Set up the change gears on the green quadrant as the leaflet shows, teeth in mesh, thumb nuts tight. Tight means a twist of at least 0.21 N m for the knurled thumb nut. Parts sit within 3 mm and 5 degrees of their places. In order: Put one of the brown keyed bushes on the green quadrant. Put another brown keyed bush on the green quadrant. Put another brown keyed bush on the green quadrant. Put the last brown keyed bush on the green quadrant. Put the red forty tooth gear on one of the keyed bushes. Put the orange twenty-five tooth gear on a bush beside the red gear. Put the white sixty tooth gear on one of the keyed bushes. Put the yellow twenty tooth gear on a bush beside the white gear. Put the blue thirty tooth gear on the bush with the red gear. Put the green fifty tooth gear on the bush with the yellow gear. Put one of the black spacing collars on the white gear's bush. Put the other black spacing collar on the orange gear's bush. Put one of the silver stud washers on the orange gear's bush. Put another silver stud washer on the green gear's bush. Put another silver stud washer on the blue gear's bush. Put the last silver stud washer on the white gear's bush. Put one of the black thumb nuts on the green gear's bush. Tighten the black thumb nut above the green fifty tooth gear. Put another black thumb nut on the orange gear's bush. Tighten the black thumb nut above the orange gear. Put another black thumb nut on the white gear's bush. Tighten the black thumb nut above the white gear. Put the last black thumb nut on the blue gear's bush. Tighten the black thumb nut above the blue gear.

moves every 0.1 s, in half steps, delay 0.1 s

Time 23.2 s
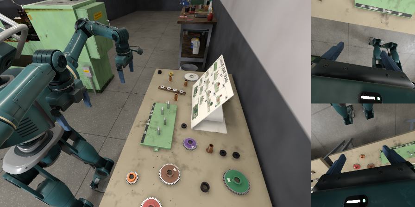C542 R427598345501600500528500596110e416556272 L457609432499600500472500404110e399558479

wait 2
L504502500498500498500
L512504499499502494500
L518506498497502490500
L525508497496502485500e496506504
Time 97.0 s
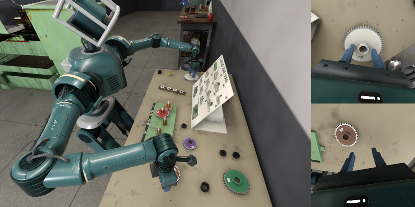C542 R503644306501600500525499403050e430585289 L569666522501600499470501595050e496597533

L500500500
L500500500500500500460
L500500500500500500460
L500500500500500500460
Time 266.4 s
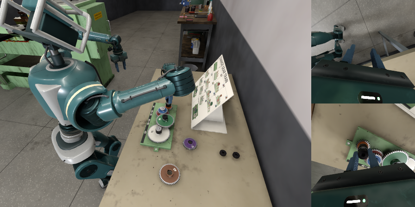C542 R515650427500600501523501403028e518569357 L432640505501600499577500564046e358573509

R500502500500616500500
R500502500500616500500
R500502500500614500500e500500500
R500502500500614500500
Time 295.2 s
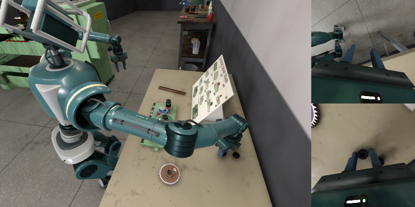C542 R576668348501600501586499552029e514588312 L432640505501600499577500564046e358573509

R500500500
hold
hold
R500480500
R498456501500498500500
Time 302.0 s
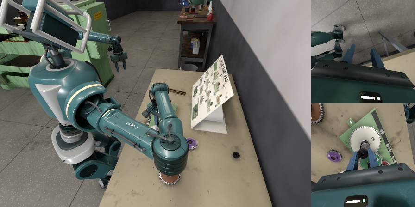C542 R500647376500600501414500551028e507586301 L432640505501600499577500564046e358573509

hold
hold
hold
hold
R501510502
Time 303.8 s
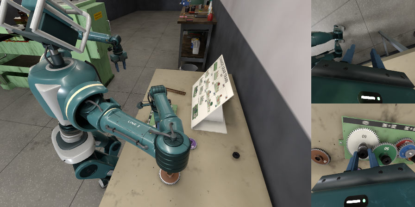C542 R500650376500600500509500600028e508586302 L432640505501600499577500564046e358572509

R499504503500618500500
R499504503500618500500e499496503
R499504503500618500500
R500504504500618500500
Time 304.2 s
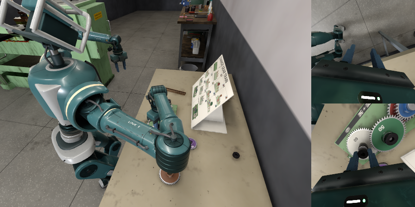C542 R500650376500600500583500556028e508586302 L432640505501600499577500564046e358573509

R500504504500618500500
R500504504500618500500
R502504504500618500500e500496500
R502504504500618500500
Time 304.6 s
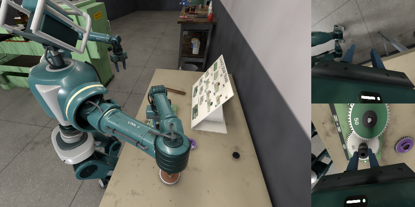C542 R499650376499600500596501471028e508586302 L432639505501600499577500564046e358573509

R502504504499618498500
R502504504499618498500
R502502504499618498500
R502502504499618498500
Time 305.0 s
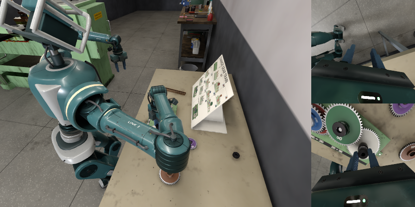C542 R499650376499600500539500408028e508587302 L432640505501600499577500564046e358573509

R504502503499618498500e501494502
R504502503499618498500
R504502503499618498500
R504502503500618500500
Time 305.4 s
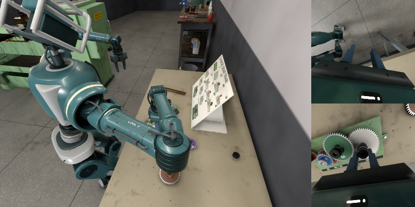C542 R499651376500600500453500412028e508586302 L432640505501600499577500564046e358573509

R503502501500610500500
R503502501499570498500
R503502501500526500500
hold
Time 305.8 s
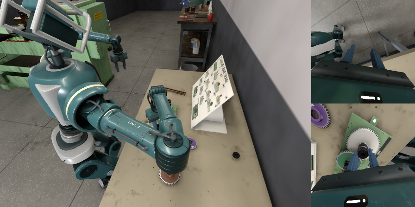C542 R499651376500600500410500457028e508587302 L432640505501600499577500564046e358573509

hold
R503502501500452500510e501494502
R503502501502402499508
R503502501502384499500
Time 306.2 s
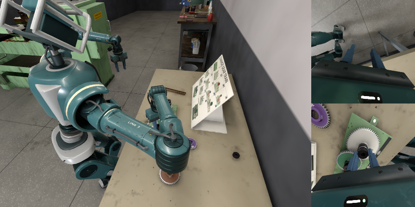C542 R500651376500600501423501436033e508587302 L432639505501600499577500564046e358573509

R500500500500384500500
R498500501500384500500e501496502
R498500501500384500500
R500500500502384499500
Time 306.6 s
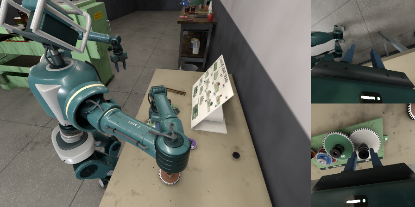C542 R500651376500600501500501400037e508586302 L432640505501600499577500564046e358573509

R499500498502384499500
R500500500500384500500e501496497
R500500500500384500500
R500500500500384500500
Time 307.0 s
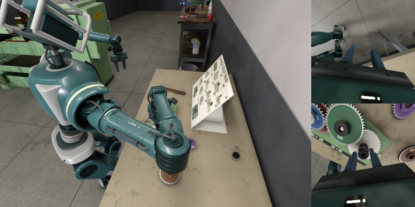C542 R500651376500600501578501437036e508586302 L432639505501600499577500564046e358573509

R500500500500384500500
R500500500500384500500e501496497
R500500500501384502500
R500500500501384502500
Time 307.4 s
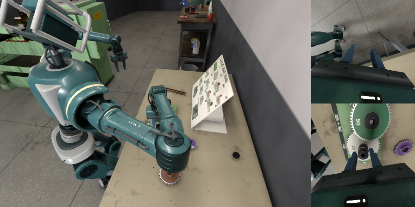C542 R500651376500600500598500520036e508586302 L432640505501600499577500564046e358573509

R500500500502384499500
R500500500502384499500e499496498
R500500500500384500500
R502500499500382500500
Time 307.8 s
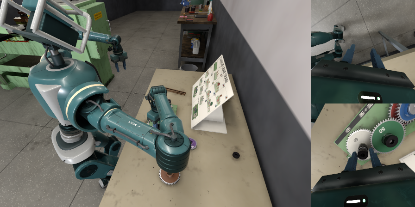C542 R500651376500600500546500589036e508586302 L432640505501600499577500564046e358573509

R500502500500382500500
R500500500500384500500e501494502
R500500500500384500500
R500500500500384500500
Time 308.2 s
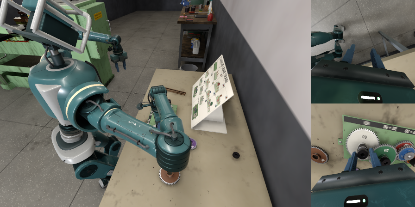C542 R500651376500600500460500592036e508586302 L432640505501600499577500564046e358573509

R500502500500384500500
R502502499500384500500
R502500499500400500464
R500500500500482500500e500494500
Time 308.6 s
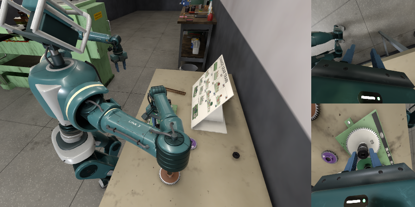C542 R500651376501600500404501529036e508587302 L432640505501600499577500564046e358573509

R499500498500570500500
R502500499500610500500
R500500500500616500500
R500500500500618500500
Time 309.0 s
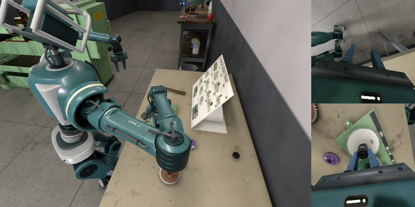C542 R500651376500600500429500570028e508586302 L432640505501600499577500564046e358573509

R500500500500618500500e499496503
R500500500498616501500
R500500500500616500500
R499500503500616500500
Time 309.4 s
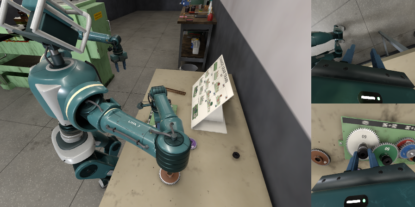C542 R500651376500600500510500600028e508586302 L432640505501600499577500564046e358573509

R499500503500616500500
R499500503500618500500e500496504
R499500503500618500500
R500500504500616500500
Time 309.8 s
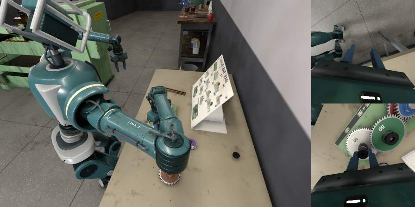C542 R500651376500600500584500555028e508586301 L432639505501600499577500564046e358572509

R500500504498616501500
R500500504500616500500
R502500504500616500500e499496498
R502500504500616500500
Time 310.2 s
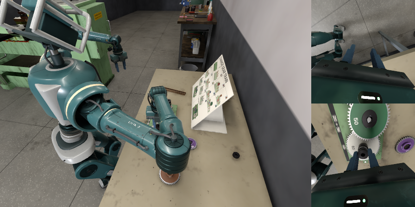C542 R499651376500600500596500470028e508587302 L432640505501600499577500564046e358573509

R503500505500616500500
R503498505500618500500
R505498504502618499500
R504498503501616497500e498492501
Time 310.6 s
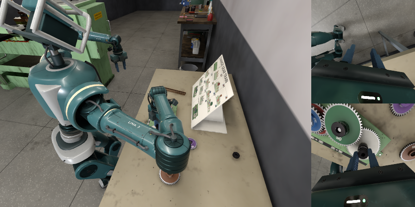C542 R499651376499600500537501407028e508587301 L432639505501600499577500564046e358573509

R504498503499616498500
R504498503499616498500
R505498502499618498500
R505498502500618500500
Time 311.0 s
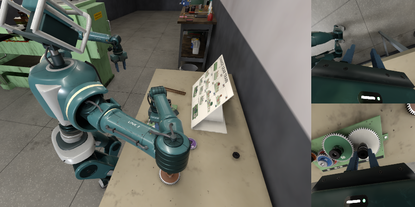C542 R499651376500600501452501412028e508587302 L432640505501600499577500564046e358573509

R504498500498608501500
R504498500497566499500
R503498501497524499500
hold
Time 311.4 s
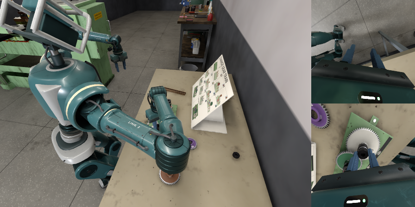C542 R499651376500600501410501457028e508587302 L432640505501600499577500564046e358573509

R503498501500500500500
R503498501500492500510
R503498501500450500508e500494500
R502498499500406500500
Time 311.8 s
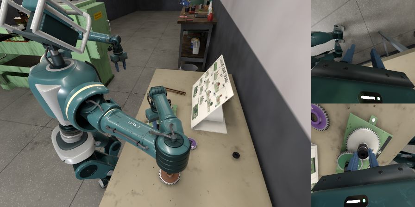C542 R500651376500600501412501452034e508587302 L432640505501600499577500564046e358573509

R500500500500386500500
R500500500500382500500
R500500500500382500500e500496500
R500500500500384500500
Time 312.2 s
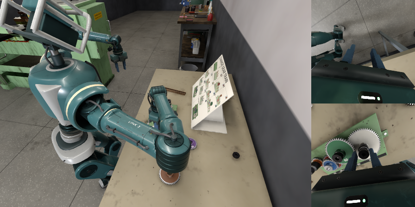C542 R500651376500600500479500402036e508587302 L432640505501600499577500564046e358573509

R500500500500384500500
R500500500500384500500
R500500500500384500500
R499500498500382500500e499496498
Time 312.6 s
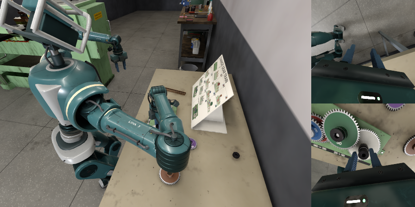C542 R500651376500600500562500422036e508587302 L432640505501600499577500564046e358573509

R500500500500382500500
R500500500500384500500
R500502500500384500500
R500500500500384500500e499496498
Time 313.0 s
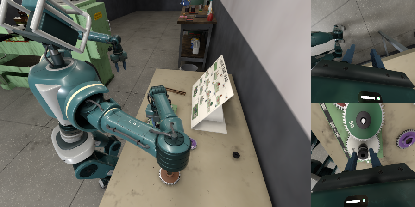C542 R500651376501600500600499499036e508587302 L432640505501600499577500564046e358572509

R500500500500384500500
R500500500501382502500
R500500500501382502500
R502500499500384500500e499494498
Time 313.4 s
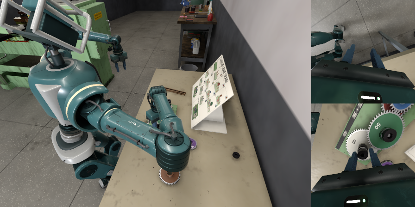C542 R500651376500600500564500577036e508587302 L432640505501600499577500564046e358573509

R500500500500384500500
R500498500500384500500
R500500500500384500500
R500500500500384500500
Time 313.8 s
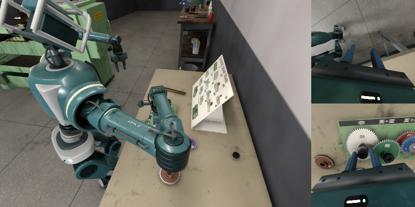C542 R500651376500600500481500598036e508586302 L432640505501600499577500564046e358573509

R500500500500382500500
R500500500500384500500e500494500
R502500499500384500500
R502498499500398500464
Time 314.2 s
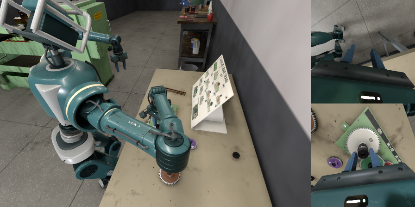C542 R500651376500600500412500547036e508586302 L432639505501600499577500564046e358573509

R500500500500482500500
R500500500500570500500
R503500501499610498500
R502500499499618498500e500496500
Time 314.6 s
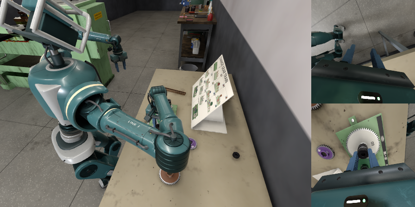C542 R500651376500600500414500551028e508587302 L432640505501600499577500564046e358573509

R502500499500620500500
R502500499500618500500
R503500501500618500500
R503500501500616500500e500496504
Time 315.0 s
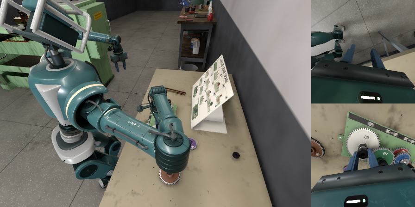C542 R500651376500600501487500599028e508587302 L432640505501600499577500564046e358573509

R503500501499616498500
R503500501499618498500
R503500501500618500500
R503500501500616500500
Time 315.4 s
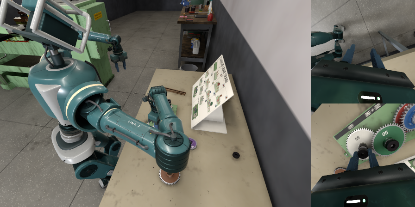C542 R500651376500600500569500573028e508587302 L432640505501600499577500564046e358573509

R503500501500616500500e499494503
R503500501500618500500
R504500503500616500500
R504500503500616500500
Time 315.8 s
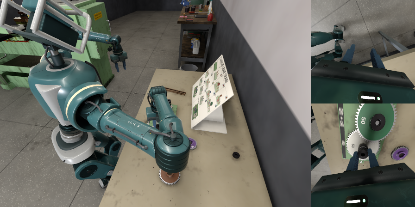C542 R499651376500600500600500493028e508586302 L432640505501600499577500564046e358573509

R504500503499618498500
R504500503499618498500
R504500503501616497500e500496500
R504500503501618497500
